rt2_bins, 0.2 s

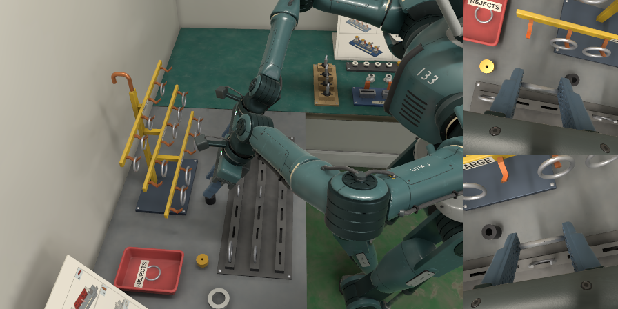R 540 -73 125, 50 -3 -87, -8 -100 -1, 51. L 563 128 184, 50 -5 -87, -7 -100 1, 41. Base. Camera 459 794 969, 5 -70 -72, -100 -4 -4

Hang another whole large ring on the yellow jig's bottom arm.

0 150 138 131 129 129 128 150 160 135 143 130 129 128 172 128 128 128
